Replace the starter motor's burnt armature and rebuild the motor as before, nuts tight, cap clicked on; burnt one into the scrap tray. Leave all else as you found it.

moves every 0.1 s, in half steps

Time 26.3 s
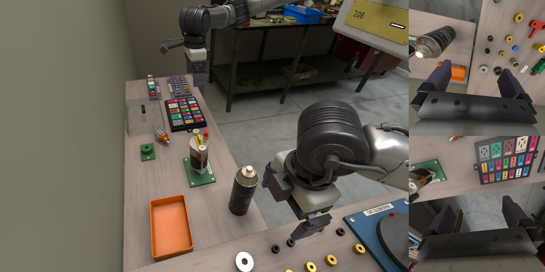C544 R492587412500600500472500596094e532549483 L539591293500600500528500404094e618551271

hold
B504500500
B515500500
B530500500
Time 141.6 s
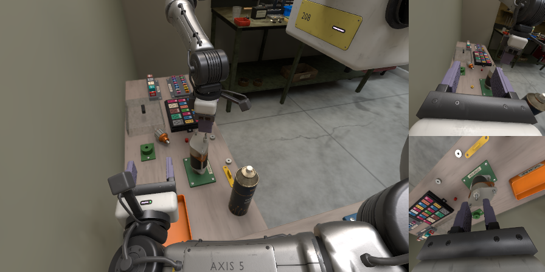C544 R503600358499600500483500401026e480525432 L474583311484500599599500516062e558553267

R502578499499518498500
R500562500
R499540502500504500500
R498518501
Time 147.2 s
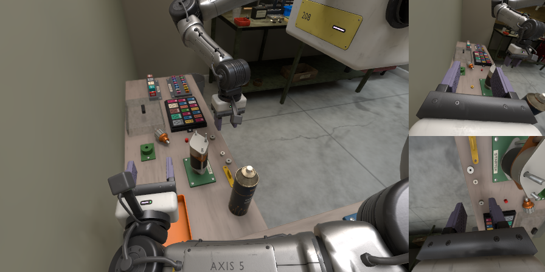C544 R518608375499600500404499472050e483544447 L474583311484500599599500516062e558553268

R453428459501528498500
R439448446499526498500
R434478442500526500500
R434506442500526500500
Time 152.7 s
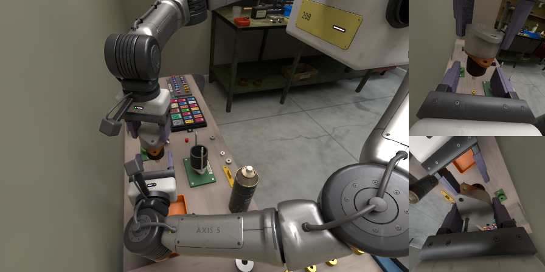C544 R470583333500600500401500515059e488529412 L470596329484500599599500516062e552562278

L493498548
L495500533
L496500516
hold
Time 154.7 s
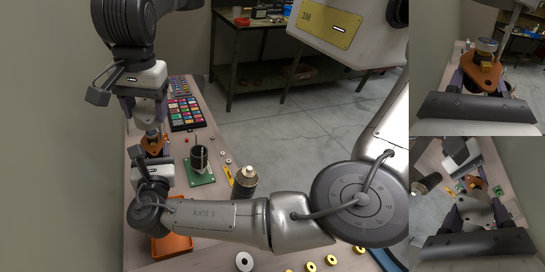C544 R470567333500600500401500515059e486520413 L469596337484500599599500516044e550563281

R500476500
R500492500
hold
R500500500
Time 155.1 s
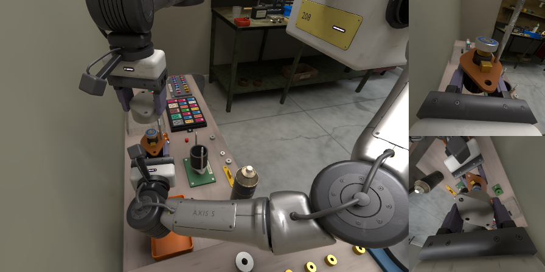C544 R470563333500600500401500515059e486519413 L469596337484500599599500516044e550563281

R501498502
R505482509
R512470520
R525484545
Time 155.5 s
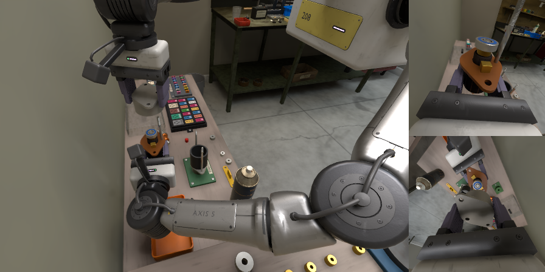C544 R472560336500600500401500515059e485517415 L469596336484500599599500516044e550563281

R541510572e473508580
R549534586e475522588
R551546585e482532584
R551550585e488534582
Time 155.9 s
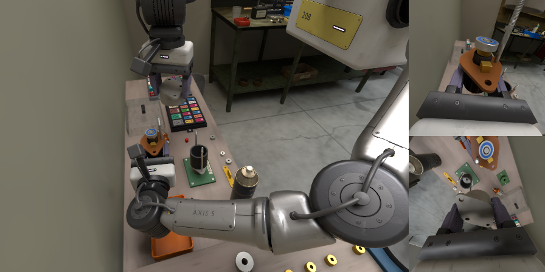C544 R481566352500600500401500515059e480521433 L469596337484500599599500516044e550563281

R549550586e492532583
R549552586e497530578
R551554585e501528577
R550558582
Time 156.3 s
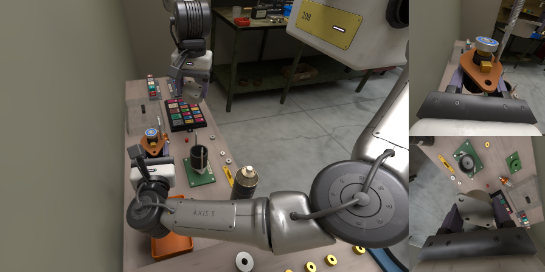C544 R494578373500600500401500515059e479528451 L469596337484500599599500516044e550563281

R544564577
R536578563
R528592546
R516602529
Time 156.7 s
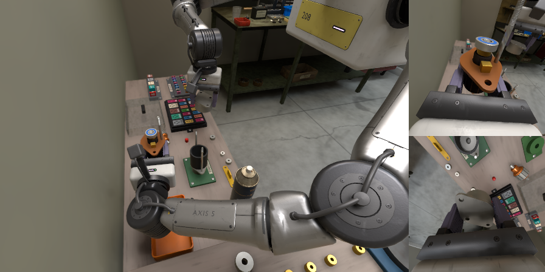C544 R501597385500600500401500515059e482538463 L469596337484500599599500516044e550563281

R508608512
R501608504
R500608500e520552490
R500608500e521550486
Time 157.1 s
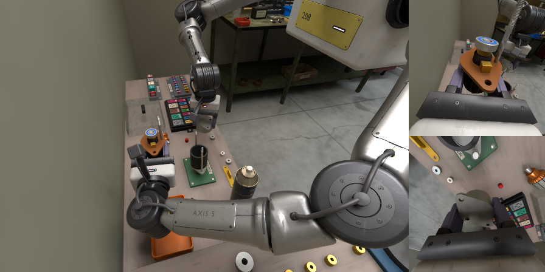C544 R502618386500600500401500515059e486550463 L469596337484500599599500516044e550563281

R500606500e523550485
R498600501e525548485
R498586499e522542483
R500560500e517530487
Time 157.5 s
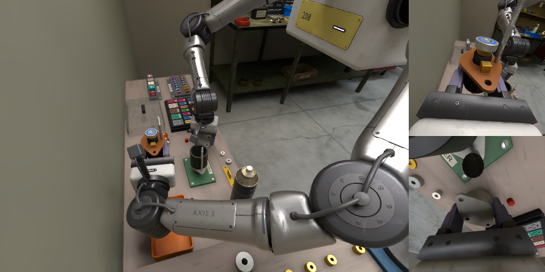C544 R502642386500600500401500515059e492561460 L469596337484500599599500516044e550563281

R500534500e510518493
R500514500e505508496
Re501502498
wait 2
R500498500
hold
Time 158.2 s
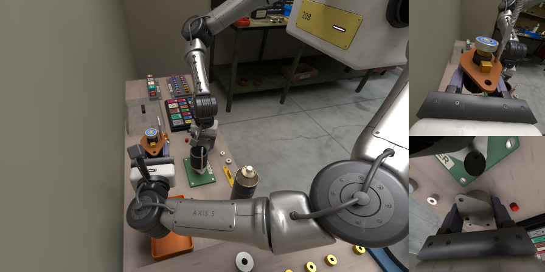C544 R502645386500600500401500515059e493563459 L469596337484500599599500516044e550563281

hold
hold
hold
R500498500
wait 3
R498502501500500500510
R500502500500500500509
R500500500
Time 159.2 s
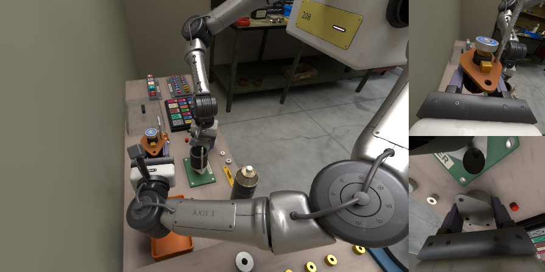C544 R502645386500600500401500515059e493563459 L469596337484500599599500516044e550563281

hold
hold
hold
R499498498
R498480499502498499500
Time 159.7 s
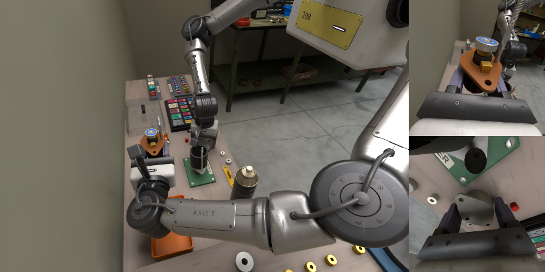C544 R502645386500600500401500515068e493563459 L469596337484500599599500516044e550563281

R494460500504492501500
R469456502509472504500
R443464504516452506500
R414478503521444507500
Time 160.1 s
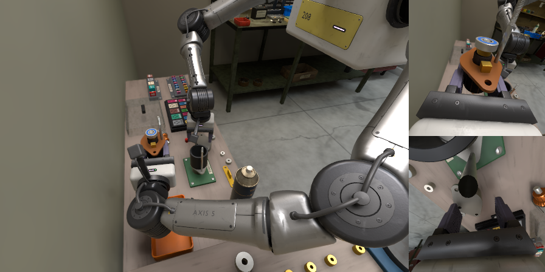C544 R495637387497600507400497495068e489556457 L469596337484500599599500516044e550563281

R395494504522440506472
R389500504524438506500e482462451
R393502503522440506500e486468452
R415508501518450505500
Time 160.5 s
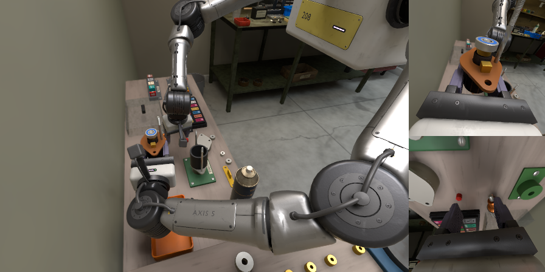C544 R472636388486597521413498451059e485548447 L469596337484500599599500516044e550563281

R447516502514462504500
R475514501507478504500
R492504500
R498500501500498500500
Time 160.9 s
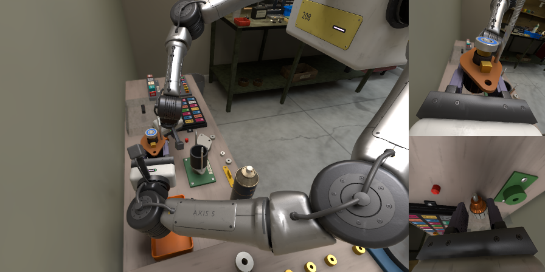C544 R465638388480595524423500436040e485548443 L469596337484500599599500516044e550563281

hold
hold
R502514499500500500496
R502526499
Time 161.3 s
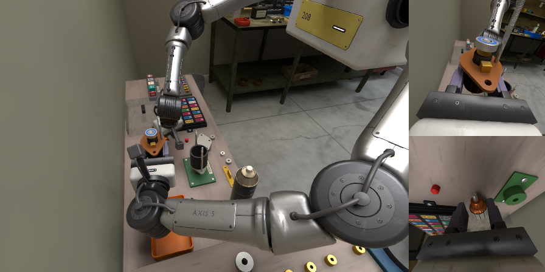C544 R464639388480595524424500435040e485548443 L469596337484500599599500516044e550563281

R504532499
R502532499
R500526500
R500518500
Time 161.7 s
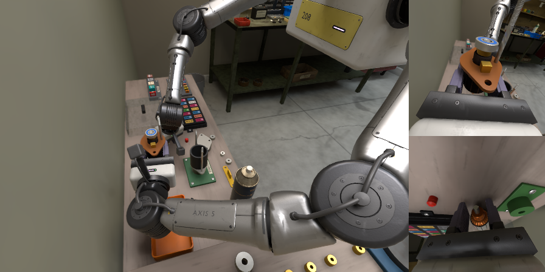C544 R465646388480595524424501435036e487553441 L469596337484500599599500516044e550563281

R500510500
hold
hold
R498498501498500501464
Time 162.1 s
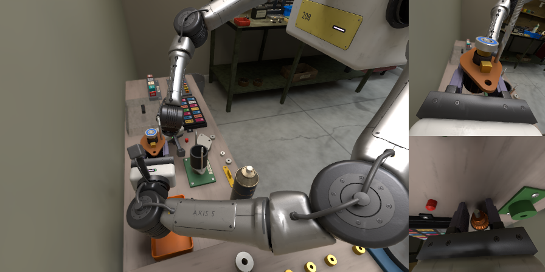C544 R465647388480595524424501435036e488554440 L469596337484500599599500516044e550563281

hold
hold
hold
hold
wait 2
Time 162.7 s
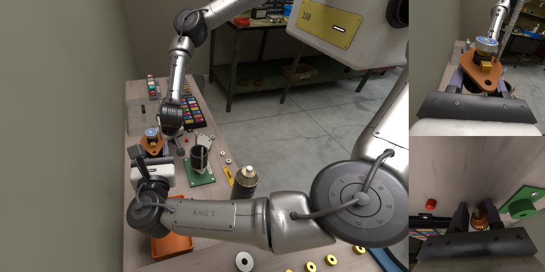C544 R465647388480595523424500435036e488554441 L469596337484500599599500516044e550563281

hold
hold
hold
hold
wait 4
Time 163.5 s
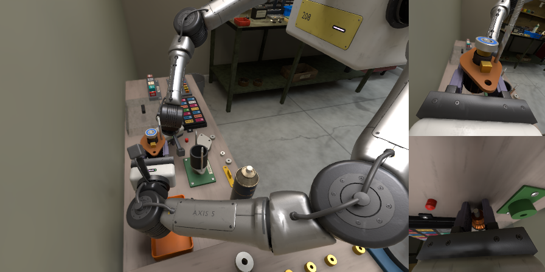C544 R465647388480595523424500435024e488554441 L469596337484500599599500516044e550563281

R499494498
R501484498
R501470498
R501460496502500501500
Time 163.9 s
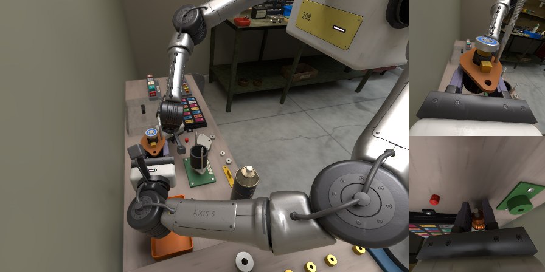C544 R466644388480595523424500435024e487552442 L469596337484500599599500516044e550563281

R501456496e486470502
R503460495e488472503
R499476498e494486502
Re498494499
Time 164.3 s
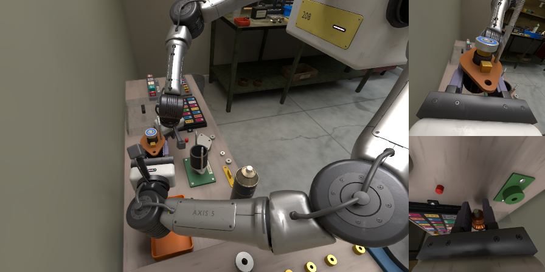C544 R466637387480595524424500435024e485547443 L469596337484500599599500516044e550563281

hold
hold
R503476495
R507458494499502502500
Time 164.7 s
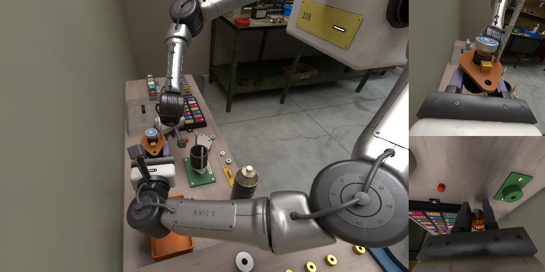C544 R467634386480595523424500435024e484546443 L469596337484500599599500516044e550563281

R506456490491508505500
R509464487481516505500
R514466484473522506500
R516466483471524506500
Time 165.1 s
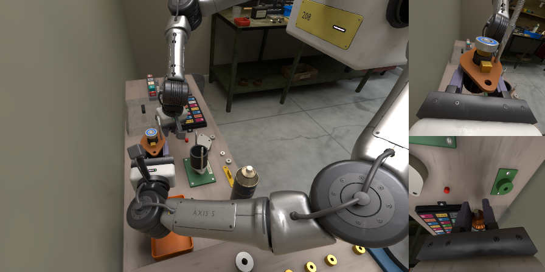C544 R469626383478597510416487447024e483542450 L469596337484500599599500516044e550563281

R515464481473524506500
R517464479473522506500
R517466479473522506500
R517466479471522506500
